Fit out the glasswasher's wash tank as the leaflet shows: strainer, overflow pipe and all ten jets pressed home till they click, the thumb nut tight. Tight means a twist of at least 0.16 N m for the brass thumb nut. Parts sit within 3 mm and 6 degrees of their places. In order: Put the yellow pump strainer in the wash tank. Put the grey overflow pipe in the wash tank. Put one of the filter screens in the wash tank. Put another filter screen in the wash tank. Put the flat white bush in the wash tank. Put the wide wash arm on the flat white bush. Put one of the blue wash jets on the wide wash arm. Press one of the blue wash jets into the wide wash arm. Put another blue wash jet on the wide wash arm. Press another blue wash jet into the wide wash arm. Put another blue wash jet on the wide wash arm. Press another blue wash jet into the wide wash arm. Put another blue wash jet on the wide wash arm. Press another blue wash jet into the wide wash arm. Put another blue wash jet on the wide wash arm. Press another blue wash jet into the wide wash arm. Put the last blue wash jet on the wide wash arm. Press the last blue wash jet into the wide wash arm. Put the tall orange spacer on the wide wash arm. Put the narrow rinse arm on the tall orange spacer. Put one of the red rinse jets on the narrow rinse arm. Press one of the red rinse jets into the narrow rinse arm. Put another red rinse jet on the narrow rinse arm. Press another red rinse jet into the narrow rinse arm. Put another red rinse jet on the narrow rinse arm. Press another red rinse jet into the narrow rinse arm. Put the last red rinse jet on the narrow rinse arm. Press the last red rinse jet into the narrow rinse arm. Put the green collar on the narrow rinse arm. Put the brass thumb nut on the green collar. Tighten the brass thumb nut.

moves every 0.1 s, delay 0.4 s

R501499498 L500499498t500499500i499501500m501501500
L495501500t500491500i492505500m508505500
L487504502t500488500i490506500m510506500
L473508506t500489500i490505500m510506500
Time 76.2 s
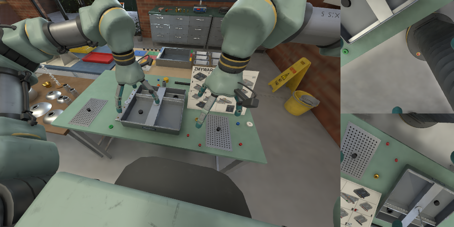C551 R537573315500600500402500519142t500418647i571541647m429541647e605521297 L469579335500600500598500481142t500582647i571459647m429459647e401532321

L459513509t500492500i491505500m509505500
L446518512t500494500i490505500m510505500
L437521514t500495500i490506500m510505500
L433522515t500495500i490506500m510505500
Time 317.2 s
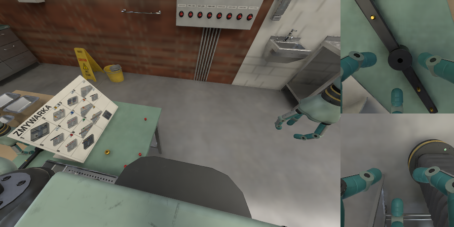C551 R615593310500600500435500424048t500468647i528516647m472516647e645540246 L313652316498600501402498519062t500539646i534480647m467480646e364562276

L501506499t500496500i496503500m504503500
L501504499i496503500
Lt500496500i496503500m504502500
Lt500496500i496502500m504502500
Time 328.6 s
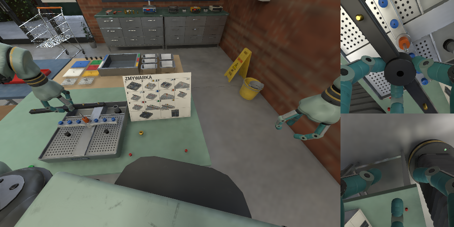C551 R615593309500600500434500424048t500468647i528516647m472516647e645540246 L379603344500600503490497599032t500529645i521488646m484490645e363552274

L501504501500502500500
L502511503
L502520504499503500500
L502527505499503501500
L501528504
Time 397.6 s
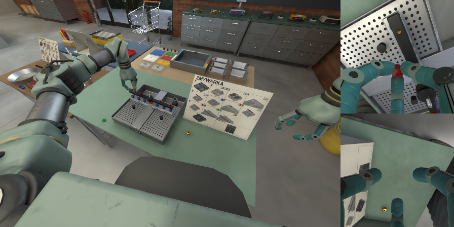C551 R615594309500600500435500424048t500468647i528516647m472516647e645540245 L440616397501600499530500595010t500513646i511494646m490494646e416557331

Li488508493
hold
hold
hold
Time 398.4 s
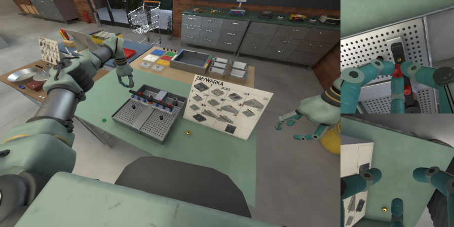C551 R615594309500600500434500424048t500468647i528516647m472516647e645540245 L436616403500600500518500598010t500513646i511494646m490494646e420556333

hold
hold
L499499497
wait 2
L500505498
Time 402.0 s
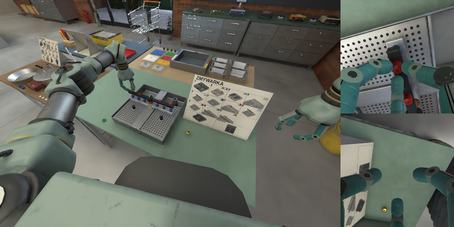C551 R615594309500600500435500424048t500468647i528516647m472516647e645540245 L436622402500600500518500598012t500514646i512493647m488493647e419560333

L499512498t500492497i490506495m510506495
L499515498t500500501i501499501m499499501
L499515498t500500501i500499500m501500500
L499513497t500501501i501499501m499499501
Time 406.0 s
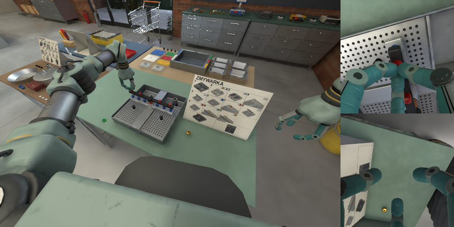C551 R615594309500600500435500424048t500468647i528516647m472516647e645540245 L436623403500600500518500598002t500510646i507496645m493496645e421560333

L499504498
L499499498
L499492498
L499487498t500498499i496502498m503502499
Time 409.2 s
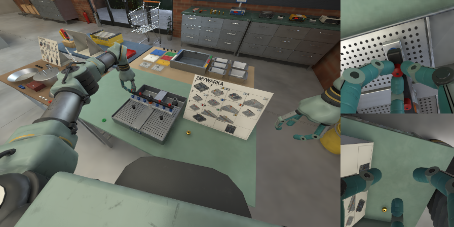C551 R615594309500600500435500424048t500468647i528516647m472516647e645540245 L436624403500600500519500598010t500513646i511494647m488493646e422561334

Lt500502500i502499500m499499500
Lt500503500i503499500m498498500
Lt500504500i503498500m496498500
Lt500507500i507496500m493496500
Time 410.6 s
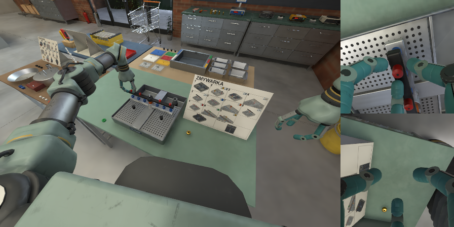C551 R615594309500600500435500424048t500468647i528516647m472516647e645540245 L436624402500600500518500598030t500523647i520489647m480489646e420561333

hold
hold
hold
hold
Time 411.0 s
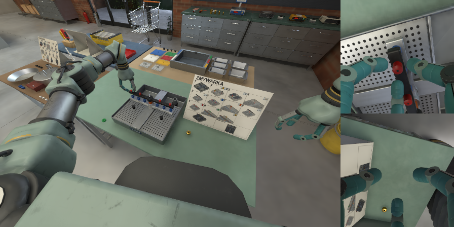C551 R615594309500600500435500424048t500468647i528516647m472516647e645540245 L436621402500600500518500598030t500523647i520489647m480489646e419559333

hold
L499499498
L499499499
L499500499
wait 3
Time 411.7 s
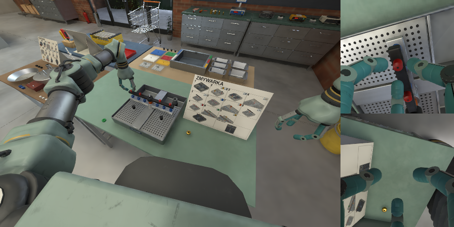C551 R615594309500600500435500424048t500468647i528516647m472516647e645540245 L436621402500600500518500598030t500523647i520489647m480489646e419558333

hold
Lt500503501i503498501m498498501
Lt500517505i515491504m485491505
Lt500538505i533481504m467481505
Lt500549500i544475500m457475500
Lt500542495i538478495m462478495
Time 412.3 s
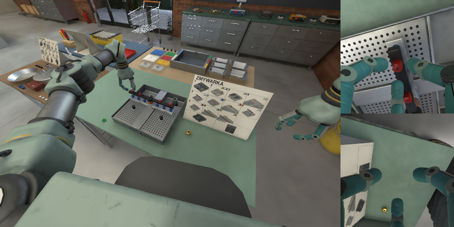C551 R615594309500600500435500424048t500468647i528516647m472516647e645540245 L436621402500600500518500598031t500523647i520489647m480489647e420559333

hold
Lt500511496
Lt500504499i504498499
hold
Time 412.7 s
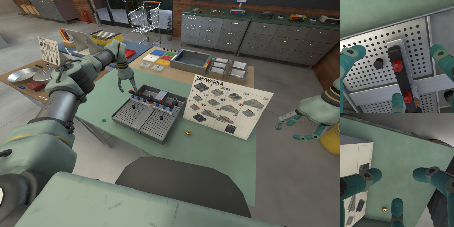C551 R615594309500600500435500424048t500468647i528516647m472516647e645540245 L436621402500600500518500598125t500572650i561465650m440465650e420559333

hold
L499498498t500498500i499500500m501501500
L498494497t500489500i492505500m508505500
L496491496t500488500i490506500m511506500
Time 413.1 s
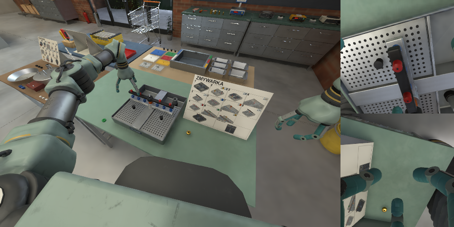C551 R615594309500600500435500424048t500468647i528516647m472516647e645540245 L436621402500600500518500598142t500583647i571459647m429459646e420559333

L492490492t500489500i490506500m510506500
L487493489t500492500i491505500m510506500
L481499485t500494500i491505500m510506500e478505490
L476505482t500495500i491505500m510506500e474510488
L472511479t500495500i491505500m510506500
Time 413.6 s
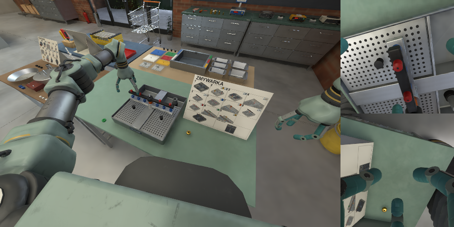C551 R615594309500600500435500424048t500468647i528516647m472516647e645540245 L435619402500600500518500598125t500571647i561465647m440465647e418558333

L469514477t500493500i491505500m510506500
L467515476t500492500i490505500m510506500
L466516476t500491500i490505500m510506497
L466516476t500492500i490506497m511506493
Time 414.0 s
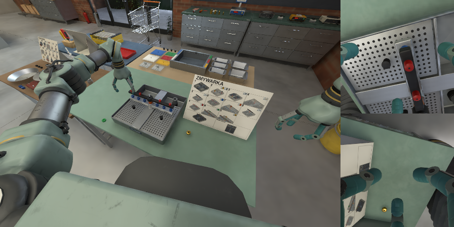C551 R615593309500600500434500424048t500468647i528516647m472516647e645540245 L430619398500600500518500598106t500564647i552470647m449471647e410559329

L466516476t500492500i490506492m510506489
L466516476t500492499i490506488m511506488
L467516475t500489494i490506488m508504492
L467516475t500488491i496502494m503502496
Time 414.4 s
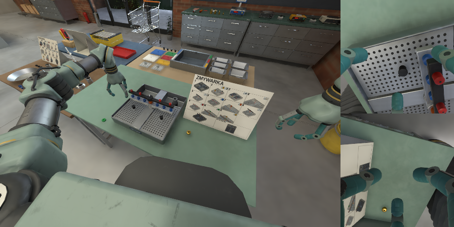C551 R615593309500600500434500424048t500468647i528516647m472516647e645540245 L420624392500600500518500598082t500555647i541476647m462478645e399562322

L467516475t500488489i497502497m502501499
L466516476t500488491i501500500
L466517476t500494500i497502499m504502499
L466517476t500504503i498501499m501500500
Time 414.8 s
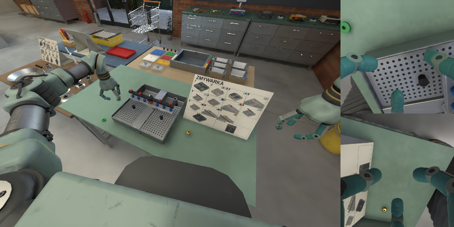C551 R615593309500600500435500424048t500468647i528516647m472516647e645540245 L409630384500600500518500598052t500540642i527484634m474485633e391564316

L467518476t500502500
L469519478t500498495
L473521480t500495495
L478524483t500499499i498501500m501501500
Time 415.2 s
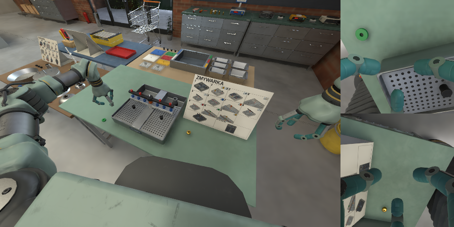C551 R615593309500600500435500424048t500468647i528516647m472516647e645540245 L399635377500600500518500598044t500532637i526485633m476486632e384566308

L483525487t500498499i495503498m504503498
L487524490t500501500i499500500m500501500
L490522492t500498498i497502499m503502499
L492519493t500499500i502499501m497498501
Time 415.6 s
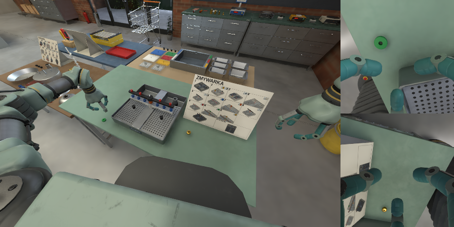C551 R615593309500600500435500424048t500468647i528516647m472516647e645540245 L391641372500600500518500598043t500530633i525485632m476486632e379568303

L494516494
L496512495
L497508497
hold
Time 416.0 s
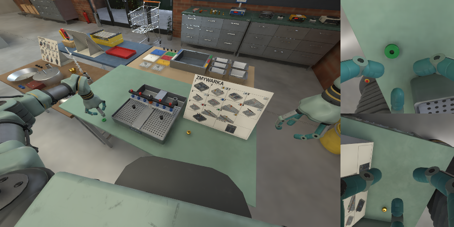C551 R615593309500600500435500424048t500468647i528516647m472516647e645540245 L387649369500600500518500598038t500529632i522487632m478488632e378571301

hold
hold
L500499498
hold
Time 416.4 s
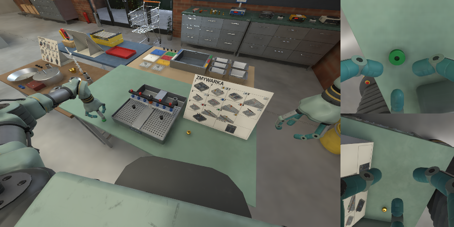C551 R615593309500600500435500424048t500468647i528516647m472516647e645540245 L386653368500600500518500598041t500529633i524486632m475486632e379572301

hold
L501503499
L501509499
L501517499
L501523499
L501524499
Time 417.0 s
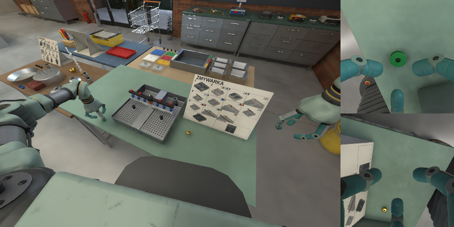C551 R615593309500600500435500424048t500468647i528516647m472516647e645540245 L385653368500600500518500598041t500529633i524486632m475486632e379572300

L501521499
L500516499
L500511499t500495500i497502500m503502500
L500507499t500494500i496502500m504502500
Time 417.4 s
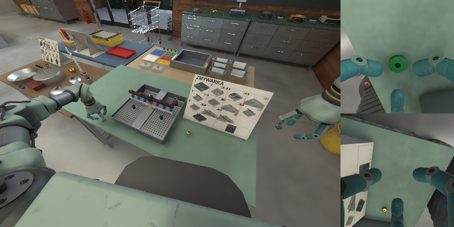C551 R615593309500600500434500424048t500468647i528516647m472516647e645540245 L386659368500600500518500598041t500529633i524486632m475486632e380575302

L500505499i496502500m504502500
Lt500496500i496502500m504502500
Li496502500m504502500
Lt500498500i496503500m504502500
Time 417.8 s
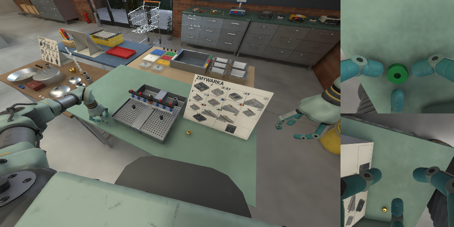C551 R615593309500600500435500424048t500468647i528516647m472516647e645540245 L386664368500600500518500598034t500524633i522487632m478487632e382578302

Lt500497500i496503500m504502500
Lt500497500i496503500m504502500
Lt500501500i499500500m500501500
Lt500499499i496502498m503502498
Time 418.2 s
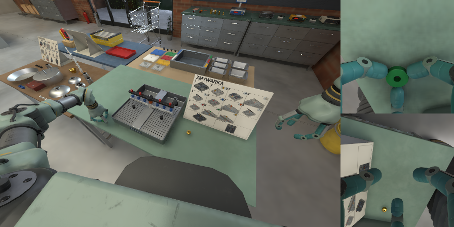C551 R615593309500600500435500424048t500468647i528516647m472516647e645540245 L385665368500600500518500598027t500522633i518490632m481489632e382578303

Lt500496497i493503495m507504495
L501498499t500494496i491504494m509505494
L501490499i492504495
L503478499
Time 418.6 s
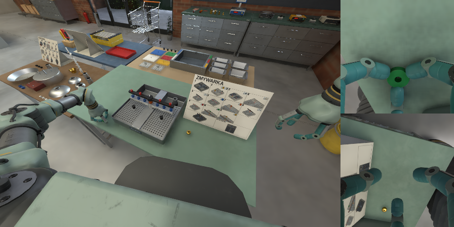C551 R615593309500600500435500424048t500468647i528516647m472516647e645540246 L385665368500600500518500598024t500521633i516491633m482490633e382578303

L507462500i493504496m508504496
L514450502
L527444505
L540444508
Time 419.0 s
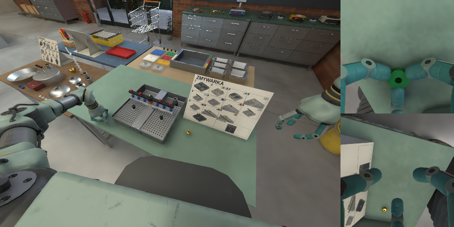C551 R615593309500600500435500424048t500468647i528516647m472516647e645540245 L386663368500600500518500598022t500520631i515491631m483491631e382577302

L554451511
L562458513
L568464514
L570466515
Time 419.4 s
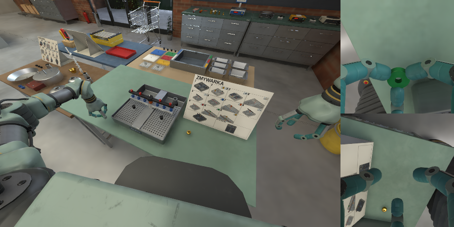C551 R615593309500600500435500424048t500468647i528516647m472516647e645540246 L392648369500600500518500598022t500520631i516492631m484491631e379571302

L570467515
L570467515
L570467514
L570467515
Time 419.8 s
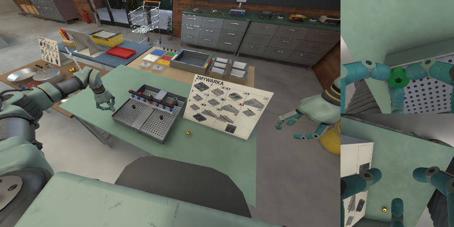C551 R615593309500600500435500424048t500468647i528516647m472516647e645540245 L411637374500600500518500598022t500520631i516492631m484491631e384567309

L570467515
L570468515
L568470514
L565472513
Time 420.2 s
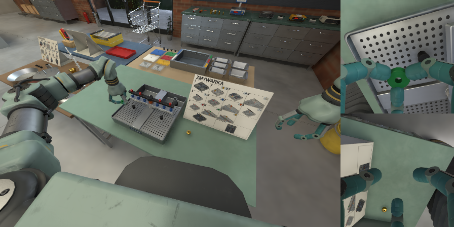C551 R615593309500600500435500424048t500468647i528516647m472516647e645540245 L432627379500600500518500598022t500520631i516492631m484491631e394565319

L558476512
L549480510
L537485507
L526489505
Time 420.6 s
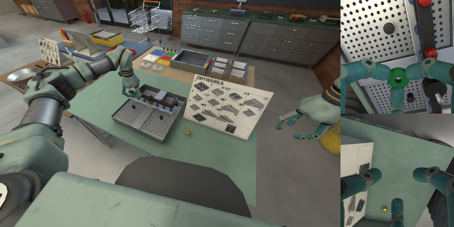C551 R615593309500600500435500424048t500468647i528516647m472516647e645540245 L455617384500600500518500598022t500520631i516492631m484491631e408560328

L515493502
hold
hold
hold
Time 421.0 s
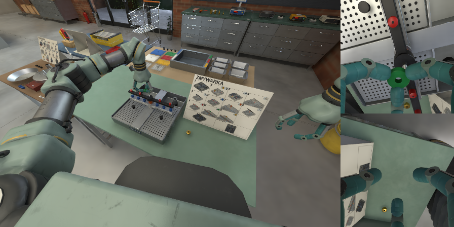C551 R615593309500600500435500424048t500468647i528516647m472516647e645540245 L467613387500600500518500598022t500520631i516492631m484491631e419557333

hold
hold
L499499499
L498499500
hold
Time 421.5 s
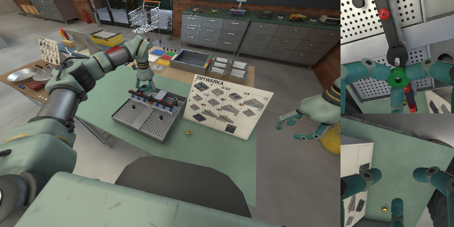C551 R615593309500600500434500424048t500468647i528516647m472516647e645540245 L468613387500600500518500598022t500520631i516492631m484491631e421557334

hold
L499499499
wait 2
L499505497
L499511496
L499518496
L499521497
L499519498
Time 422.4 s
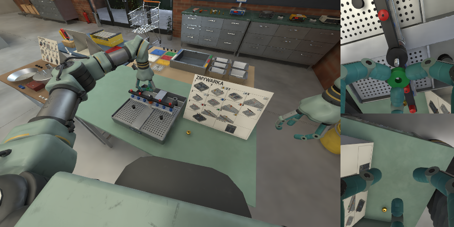C551 R615593309500600500435500424048t500468647i528516647m472516647e645540245 L468613387500600500518500598022t500520631i516492631m484491631e421557334

L499515498
L499510499
L499507498
L499504499
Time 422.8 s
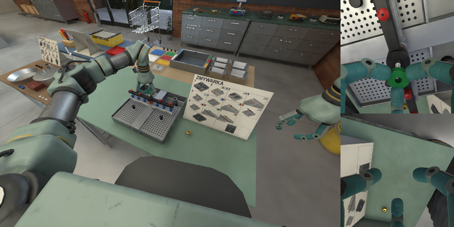C551 R615593309500600500435500424048t500468647i528516647m472516647e645540245 L468619387500600500518500598022t500520631i516492631m484491631e421560333

Lt500496498i492503496m507505496
L499500499
hold
hold
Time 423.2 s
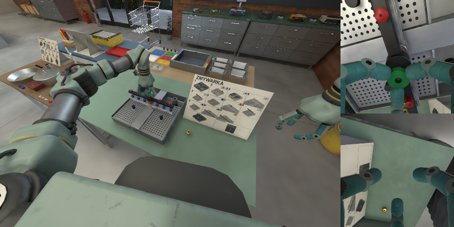C551 R615593309500600500435500424048t500468647i528516647m472516647e645540245 L468622387500600500518500598022t500520631i516492632m484490631e421562333

L499503499
L499507499
L499509499
L499509499
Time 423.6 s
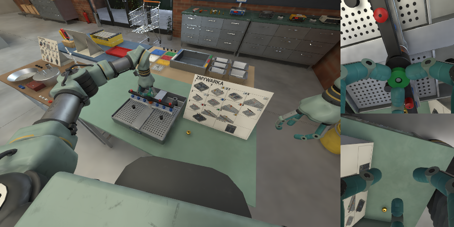C551 R615593309500600500435500424048t500468647i528516647m472516647e645540245 L468622387500600500518500598022t500520632i515492632m483491632e421563333

hold
hold
hold
hold
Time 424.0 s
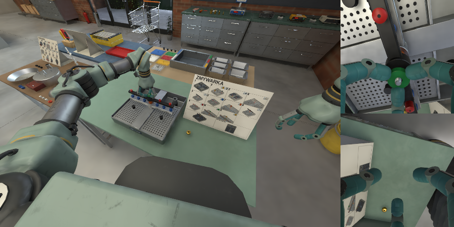C551 R615593309500600500434500424048t500468647i528516647m472516647e645540245 L468625387500600500518500598022t500520632i515491632m483491632e421564333

L499501499
L499503499
L499504499
L499503499
L499502499
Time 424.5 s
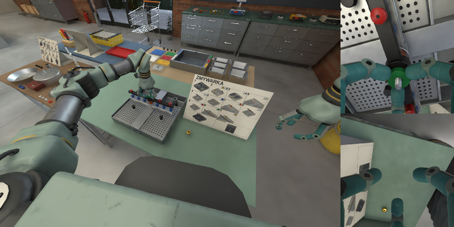C551 R615593309500600500435500424048t500468647i528516647m472516647e645540245 L468626387500600500518500598022t500520632i515491632m483491632e422565333

hold
hold
Li495503497m506503496
Lt500499499i498501499m502501499
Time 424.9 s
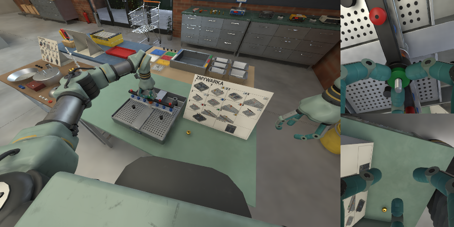C551 R615593309500600500435500424048t500468647i528516647m472516647e645540245 L468627387500600500518500598022t500520632i515491632m483491632e422565333

Lt500501500i501500500m499500500
Lt500503500i502499500m498499500
Lt500504500i503498500m497499500
Lt500505500i504498500m496498500
Lt500506501i507496501m495497501
Li507496502m495496502
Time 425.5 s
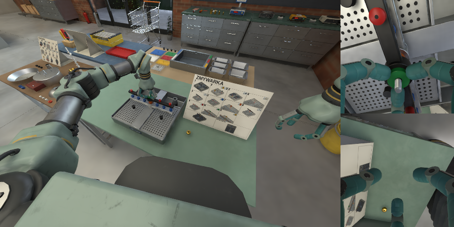C551 R615593309500600500435500424048t500468647i528516647m472516647e645540245 L468627387500600500518500598025t500521632i516491631m482490631e422565333

Lt500502501i507496502m495496502
Lt500499500
Li500499500m496497502
Lt500499500i498501500m496497503
